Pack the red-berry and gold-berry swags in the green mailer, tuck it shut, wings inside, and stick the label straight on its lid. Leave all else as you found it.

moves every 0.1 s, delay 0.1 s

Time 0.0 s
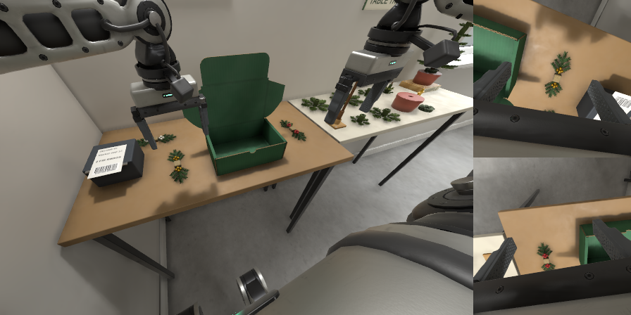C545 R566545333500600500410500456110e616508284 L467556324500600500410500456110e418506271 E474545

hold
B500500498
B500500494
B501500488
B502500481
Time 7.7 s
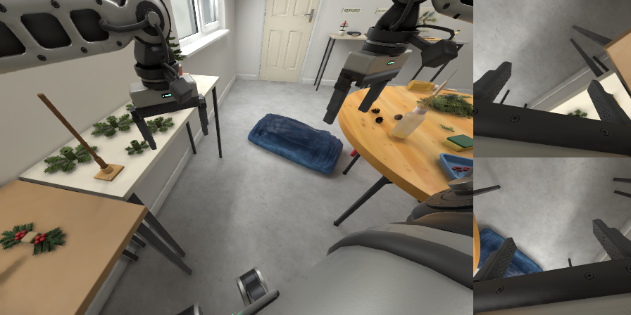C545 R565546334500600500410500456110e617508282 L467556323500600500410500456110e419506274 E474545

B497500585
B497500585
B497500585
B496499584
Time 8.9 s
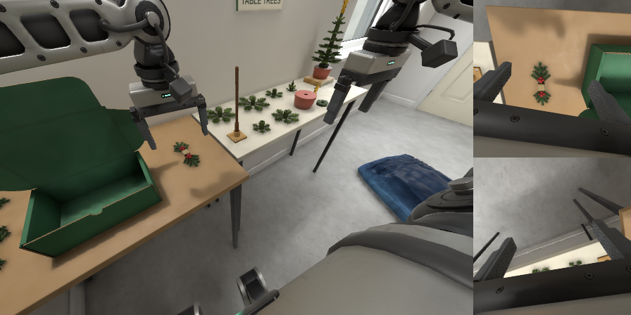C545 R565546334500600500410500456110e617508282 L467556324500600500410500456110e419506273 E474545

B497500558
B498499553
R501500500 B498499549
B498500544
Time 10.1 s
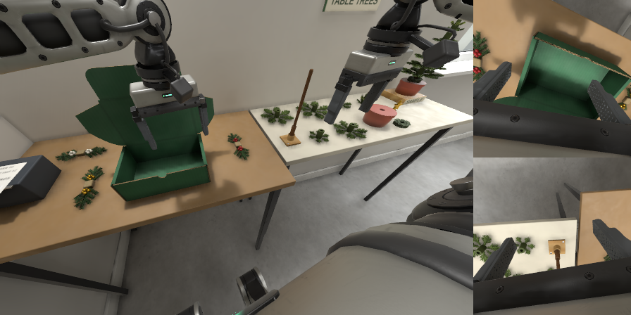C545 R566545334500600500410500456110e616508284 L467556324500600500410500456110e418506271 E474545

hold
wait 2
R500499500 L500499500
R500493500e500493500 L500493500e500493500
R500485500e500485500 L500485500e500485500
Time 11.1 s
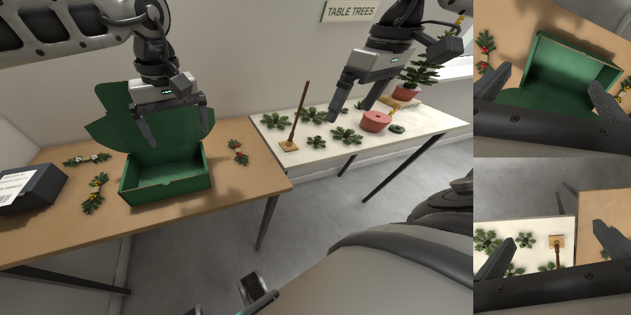C545 R566544333500600500410500456110e616509284 L467554324500600500410500456110e418506271 E474545

R500479500e500479500 L500479500e500478500
R500479500e500479500 L500479500e500479500
R500479500e500479500 L500480500e500480500
R500480500e500480500 L500481500e500480500
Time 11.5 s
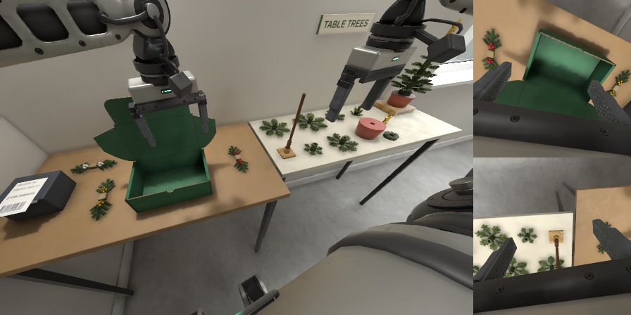C545 R566544333500600500410500456110e616509284 L467554324500600500410500456110e418506271 E474545

R500485500e501482500 L500485500e499482500
R500492500e501488500 L500492500e499488500
L500498500
hold
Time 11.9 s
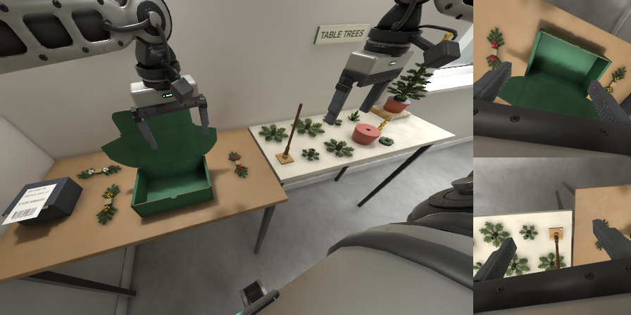C545 R566546333500600500410500456110e616508284 L467556324500600500410500456110e418506271 E474545

R500500500
hold
hold
E512499
E538496
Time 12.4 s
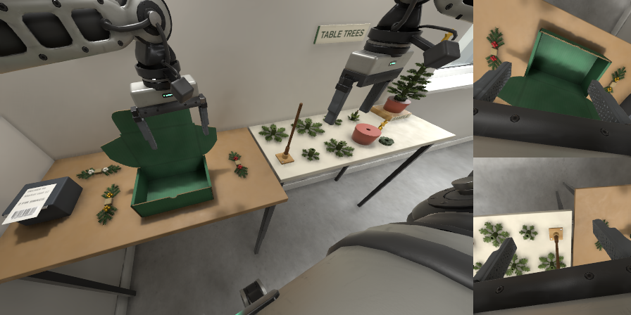C545 R566546333500600500410500456110e616508284 L467556324500600500410500456110e418506271 E474545

E570492
E593489
E596489
E578491
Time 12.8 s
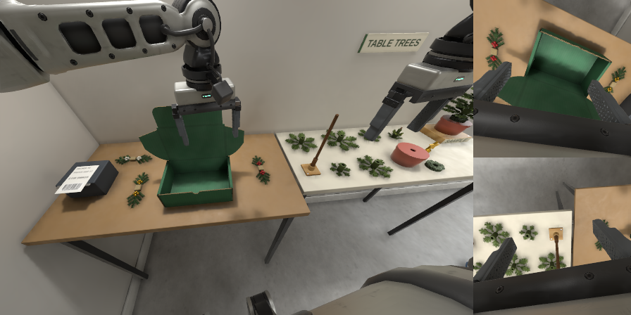C543 R588546315500600500402500478110e625509256 L490556328500600500402500478110e430506289 E488544

hold
hold
hold
hold
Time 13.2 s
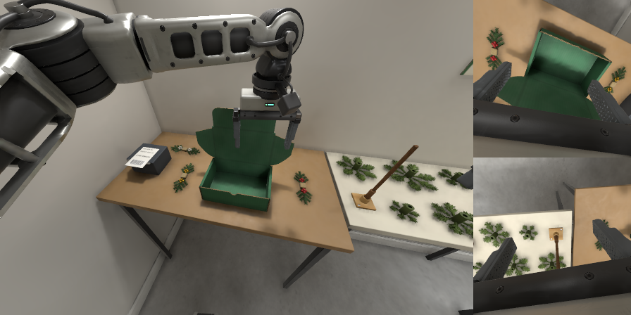C542 R608547289500600500400500505110e628509222 L516557327500600500400500504110e448507305 E503542

hold
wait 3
R500501501
R500505502500502501500
R500509503501503502500
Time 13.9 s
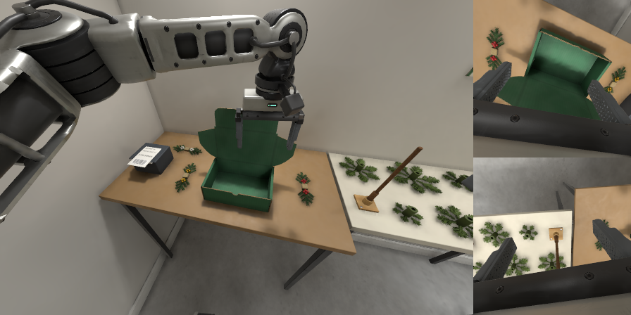C542 R608547288500600500400500506110e628509221 L517557327500600500400500505110e449507305 E503542

R500513505501504502500e503511501
R499516506501505502500e504516504
R497520508501506503500e504518505
R495523510502506504500e503518506
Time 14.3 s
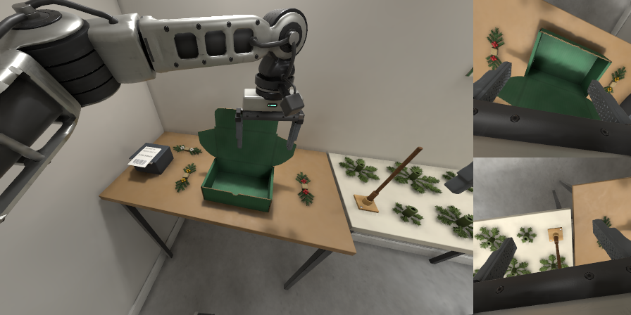C542 R608553290497600502401496512110e629514222 L517557327500600500400500505110e449507305 E503542

R492526512502506504500e503520510
R488527515501506503500e504523512
R484528517501506503500e502522516
R481529518501505503500e501522518
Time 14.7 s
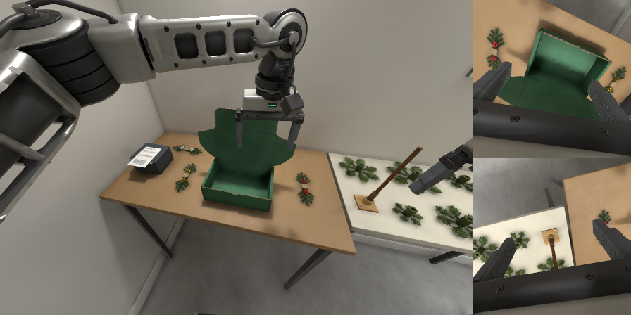C541 R603565296491600504403491521110e630523226 L517557327500600500400500505110e449507305 E503542

R477528520502503502500e500520521 Le500500500
R473526521502502501500e499516525
R470524522502502500500e498513527
R468523520502501500500e496510528
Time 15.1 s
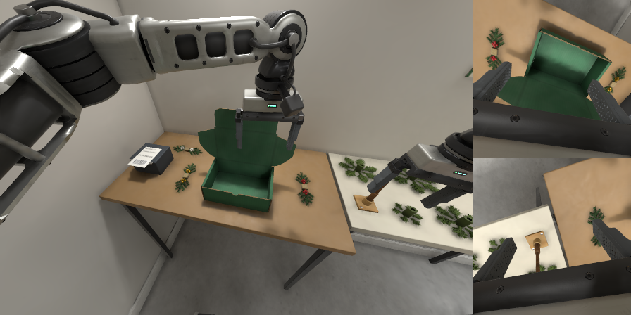C541 R593577305489599507404488526110e630532235 L517557327500600500400500505110e449507305 E503542

R468520519503499499500e494508529
R469518517503498497500e493505529
R470515516504498496500e492500529
R472513515504498496500e492497527
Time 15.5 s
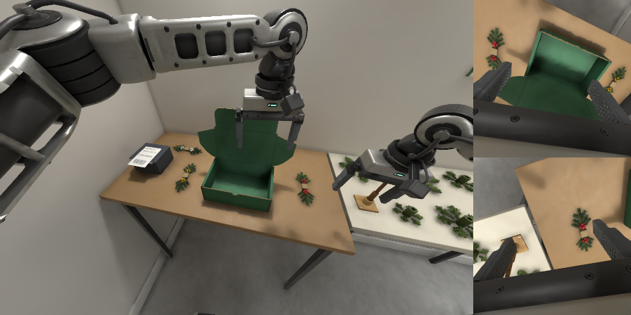C542 R579585313492599511404490524110e628535248 L517557327500600500400500505110e449507305 E503542

R475511513504498496500e491494526
R479509511504498495500e491493523
R483507509504497495500e491490521
R486506507504497496500e492489517
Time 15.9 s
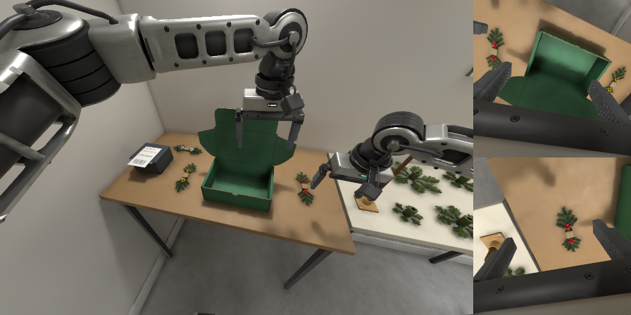C542 R569590318499599517402495520110e624533260 L517557327500600500400500505110e449507305 E503542

R489504506504498496500e493491514
R491503505503498496500e494492512
R495503504502499497500e495495509
R497502503502499498500e497497506
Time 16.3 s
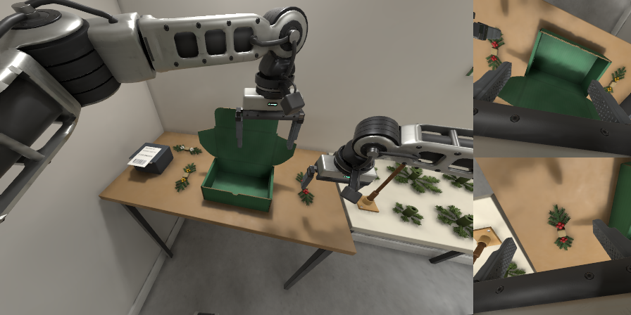C542 R564591321504598522401500517110e620529266 L517557327500600500400500505110e449507305 E503542

Re498498503
R499500501
hold
R500500500
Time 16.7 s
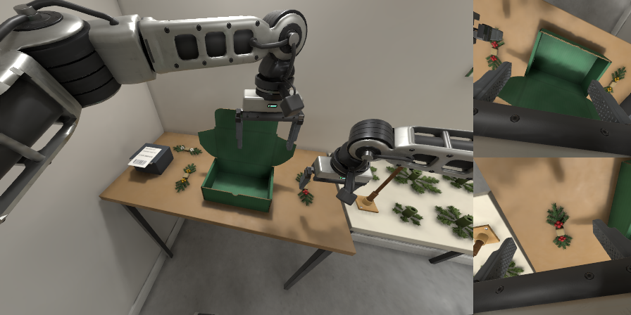C541 R564592321505597523401501516110e619528268 L517557327500600500400500505110e449507306 E503542

hold
R500500500500500500460 L499500500499498499460
R501503505500500500460 L498501500495490494460
R501506510500500500460 L496502500491480488460
R501509514499500500480 L494502500485470483480
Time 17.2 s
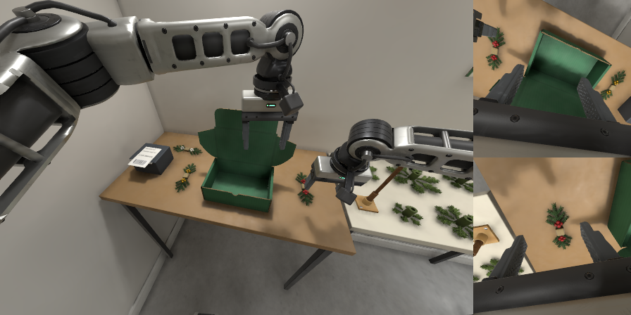C541 R564593322505597523401501516070e619528268 L517558327504600497400504499070e446508306 E503542

R501511517 L495501497480463479500
R501513518 L497501496477460479500
R502513518 L499501496476460479500
R502513517500500501500 L501500497475462479500
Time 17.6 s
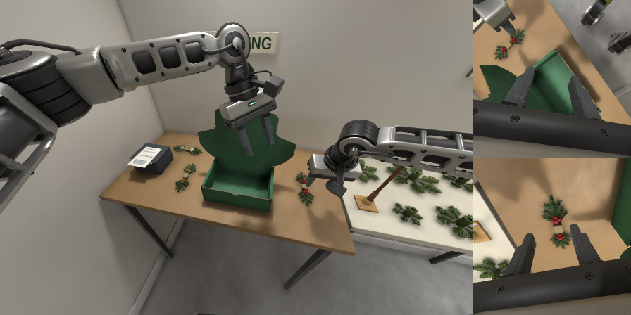C542 R564597329505597522401501516050e616530272 L515558326537591481419522446050e429517306 E503542

R502513517 L502498498474463478500e457527486
R502513518 L502497500472464477500
R501514517 L502496502472465476500
R501512514 L500497505471467475500
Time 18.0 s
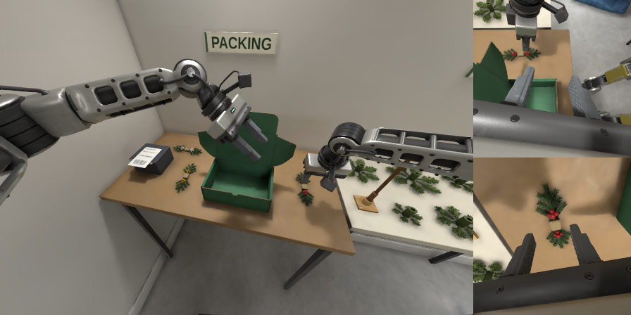C541 R565603337504597522401500516050e613533276 L516558325575564483468511406050e411530300 E503542

R501509510 L496496506471468474500
R501505505500500501500 L492497508470469474500
L488498509469471473500
L484501510468473473500
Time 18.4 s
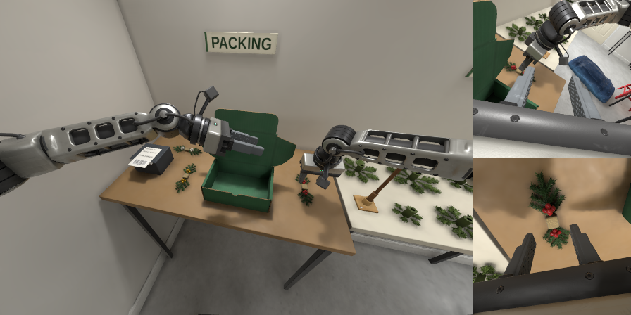C542 R565607341503598522401500516050e611535278 L514557327596528505513471405050e398542290 E503542

L479505510466473473500
L475510511465473474500
L472514512464474476500
L470517515463474477500
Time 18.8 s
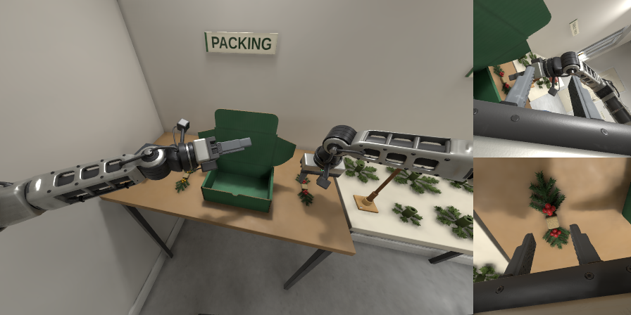C542 R566607341503598522401499516050e611535278 L505559332592500539524422442050e391557276 E503542

L467519518463473478500
L464520520463473480500
L462521521463472481500
L460523522463471481500
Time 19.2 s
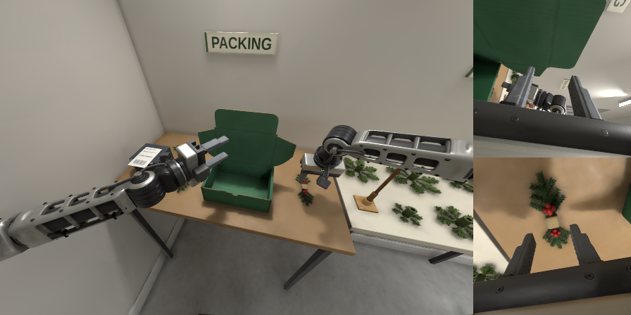C542 R566607341503598522401499516050e611535278 L491566339570504571505400501050e389564266 E503542

L458525521463471481500
L457527519464470482500
L458529517464469483500
L461532515464469483500
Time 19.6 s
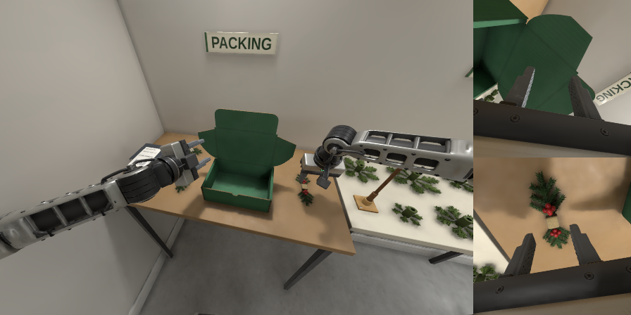C542 R566607341503598522401500516050e611535278 L473577348539533586466418547050e388564266 E503542

L463533512465469483500
L467534508465468484500
L472534506464468486500
L477535504464468487500
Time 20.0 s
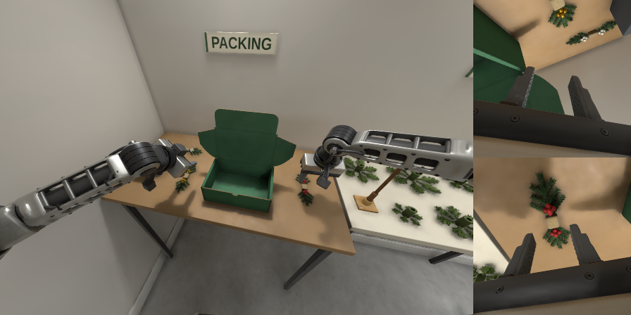C541 R566607341503598522401500516050e611535278 L457591353515569571425461553050e392565271 E503542

L481532503465468488500
L487526503470473491500
L493519503477479494500
L497510502487488497500
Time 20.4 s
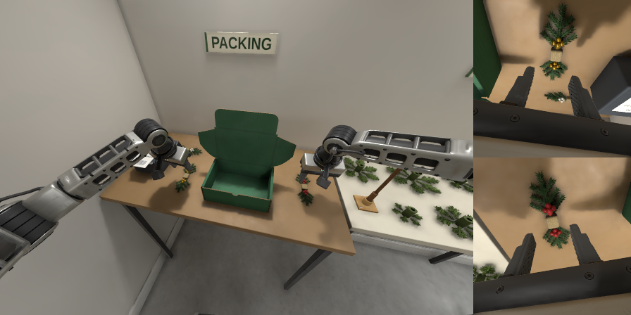C542 R566607341503598522401500516050e611535278 L449605355506595532403498523050e403567281 E503542

hold
L499500500
hold
hold
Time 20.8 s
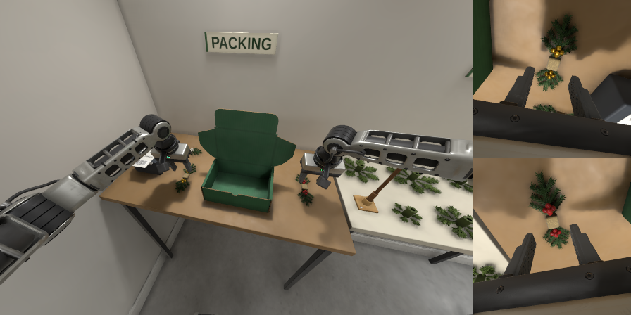C541 R566607341503598522401500516050e611535278 L448607355506598521401503513050e406567284 E503542

hold
R500508502 L500508502
R500516504 L500516504500501500500
R501522505 L501522505500502500500
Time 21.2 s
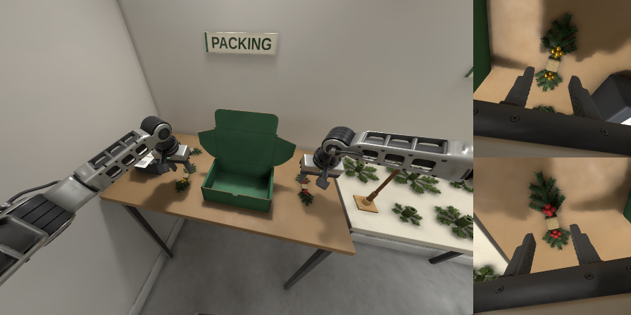C541 R566610342503598522401500516050e611535279 L448610356505598521401503513050e407568284 E503542

R501523505 L501522506
R500520504 L501519504
R500514504 L501515503
R500507502 L501508501
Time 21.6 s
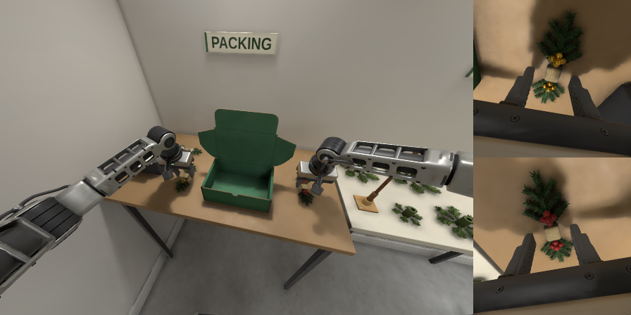C542 R566619344503598522401500516050e608539280 L448618358506598521401503514050e409570283 E503542

L500502501
hold
hold
R500500500500500500468 L500500500500500500468
hold
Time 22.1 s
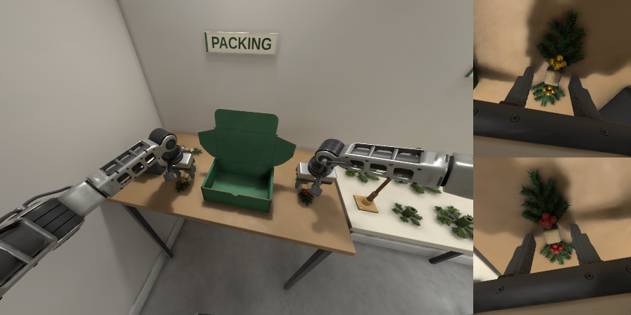C542 R566620344503598522401500516050e608540281 L448620358506597522401503514050e410571284 E503542

hold
hold
R500499500 L500498499
R500496500500500500496 L500490498500501500496e494495502
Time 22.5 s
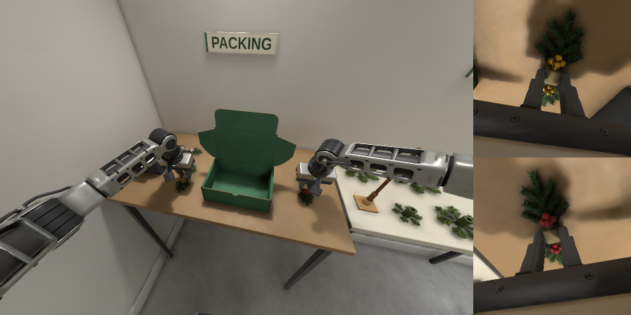C542 R566620344503598522401500516021e608540281 L448620358506597522401503514021e410571284 E503542

R500492500e501494501 L500480495500503501500
R500489499 L502470486501514501500
R499486497499502500500 L505463477502526502500
R498485495499506500500 L511461475502532503500
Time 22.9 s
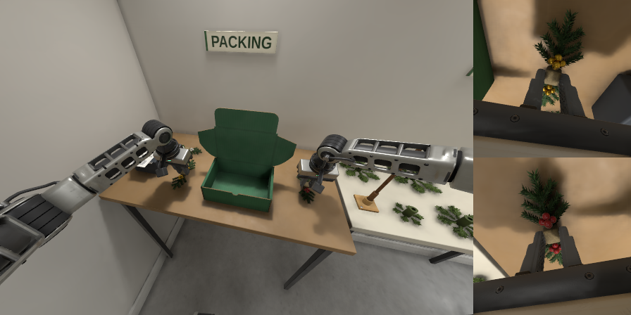C542 R566615344503598522401500517021e608538281 L449609354508597522404501529021e405567283 E503542

R497486494498510501500 L517461478503533503500
R497487493498512501500 L526464482503533503500
R495488491498512501500 L534470486504533503500
R493488491498512501500 L542480491505533503500
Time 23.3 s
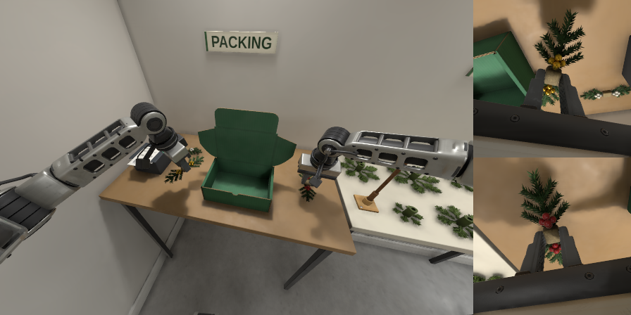C542 R565609341505598519405499531021e609535280 L458593345514597522429494571021e401562284 E503542

R492489492498512501500 L547489495505532502500
R490489493498512501500 L549496498505532502500
R490490493498512500500 L550501500506532502500
R490489493499512500500 L550504501507532502500
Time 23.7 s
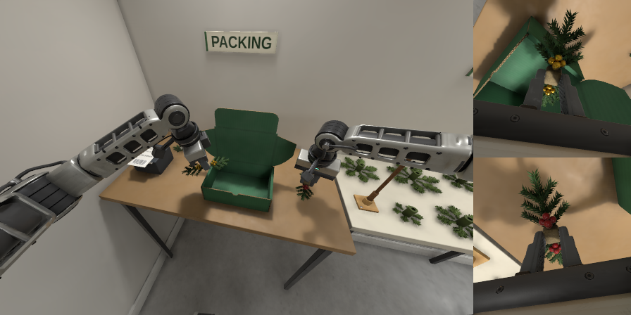C542 R561604338507599515412499548021e608534281 L478589343520596521471486595021e410560291 E503542

R490489493499512500500 L549507502508531502500
R490489493498512500500 L545514504507527502500
R489490494498512500500 L540522506506521502500
R489489494499512500500 L527533508504512501500
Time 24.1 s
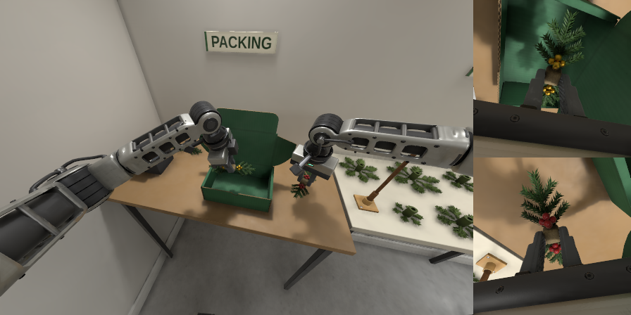C541 R556600335510599511423500563021e606532283 L498594344526594520514476596021e423561297 E503542

R490489494499512500500 L514541509
R491488495499512500500 L505541509500500499500
R491488495499512500500 L502536509
R492490495499511500500 L501527507
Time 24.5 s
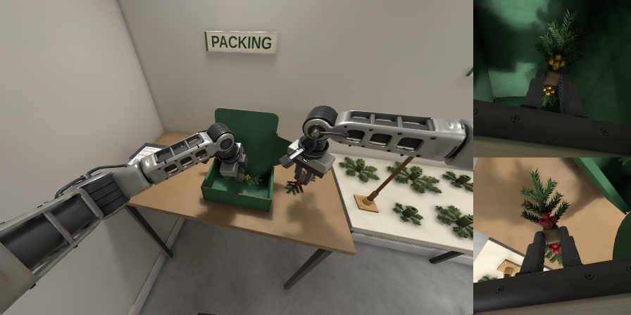C542 R552595332511599508436501576021e604530285 L504610348527594520521474594021e430565297 E503542

R493492496499509500500 L500519504
R495495498499505500500 L500509502
R499498500 L500503501
hold
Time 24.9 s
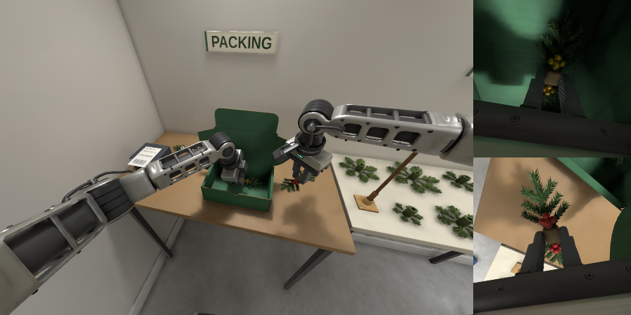C541 R550592331512599505444502583021e602529287 L505617350527594520520474594021e432568295 E503542

hold
L500501500
hold
L500501500500500500519
hold
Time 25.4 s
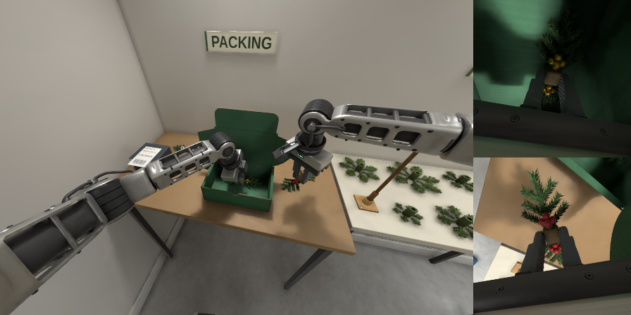C541 R550592331512599505444502583021e602529287 L505617350527594520521474594022e432568295 E503542

hold
hold
L500492498
L499478494
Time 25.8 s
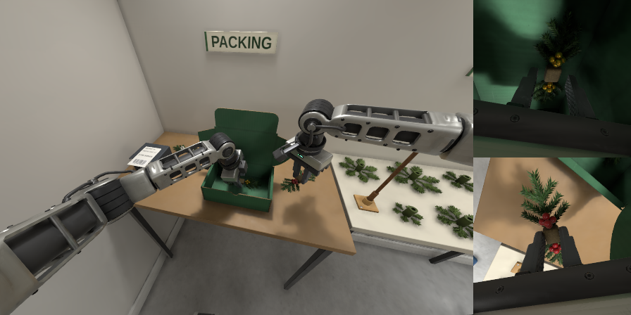C542 R550592331512599505444502583021e602529287 L505617350527594520521474594040e432568295 E503542

R491498498500504500500 L492466493499500499500
R476494495500512499500 L481460493497500497500
R459491495499520498500 L468463497495501495500
R445491498498527497500e452495528 L455472502494501494500
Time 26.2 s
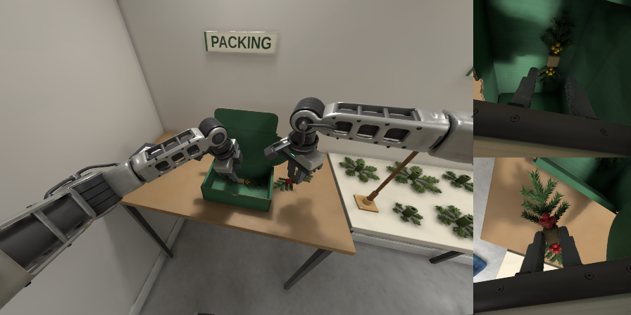C542 R543590330514599503455503589021e599529289 L499602347530594518520476595040e426565296 E503542

R438494505499531497500 L448479506493501494500
R438499514499532496500 L445482507493501494500
R443508519500530496500 L446482508493501493500
R448518520500526496500 L448483508493501493500
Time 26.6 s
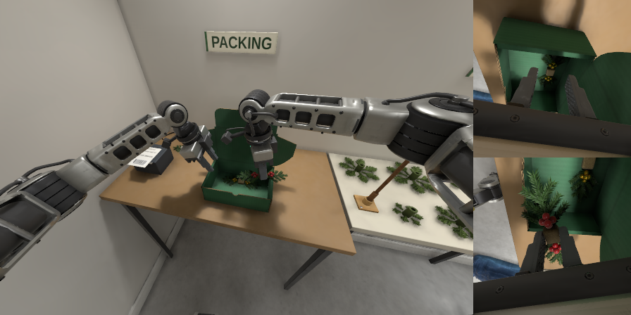C542 R517589333518598493499507600021e574529301 L477593349539592508519483597040e411560292 E503542

R459529516501519497500 L450481511493501494500
R475540506501509499500 L452477517493501494500
R489544498501502500500 L464475523493501494500
R497541495 L485474530494501495500
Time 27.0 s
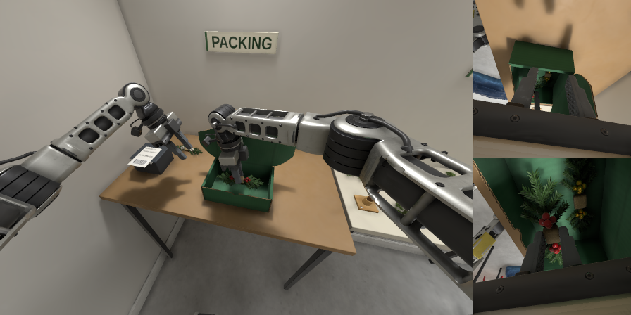C542 R502602337520597489522506597021e550536302 L455584355548588498519491598040e404555290 E503542

R500534495 L502475533494501496500
R500526497 L514480529495501497500
R500518499 L520486524496501497500
R500512499 L519491517497501498500
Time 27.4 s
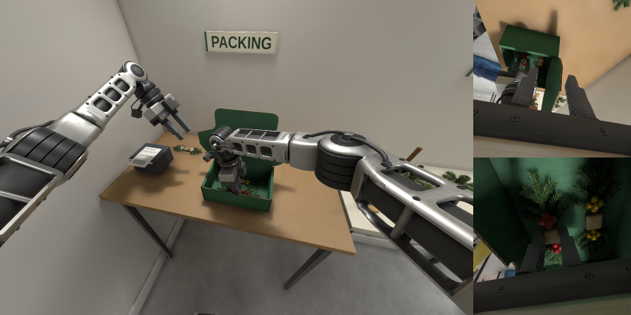C542 R502616336520597490521506598021e547544300 L457574368554583490521498598040e417543301 E503542

L511496509
L503500503
hold
R500500500
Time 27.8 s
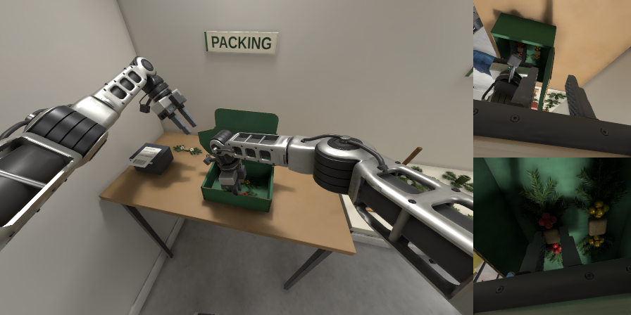C542 R502618336520597490521506598021e547545300 L461572371555582488522500598040e428535306 E503542

hold
R500500500500500500519
hold
hold
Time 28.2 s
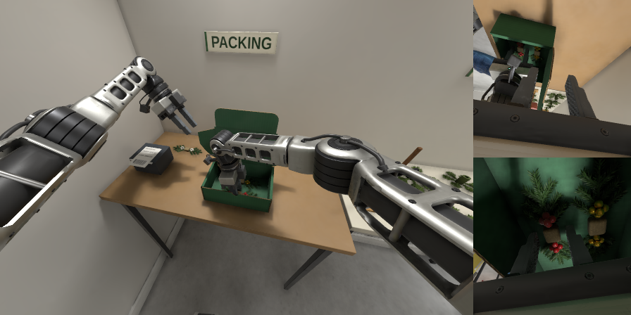C542 R502618336520597490521506598040e547545300 L461572371555583488522500598040e428536306 E503542

hold
R500499500
R500487501
R501470502
R507454501501500502500
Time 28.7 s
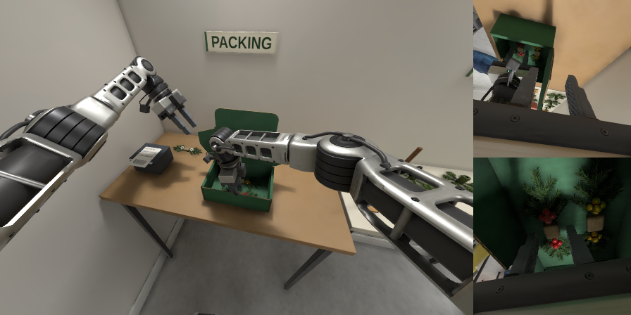C542 R502614336520597490521506598040e547544300 L460572371555583488522500598040e428536306 E503542

R515445500502500505500
R524443499502501507500
R530444497502501508500
R534445496503500509500
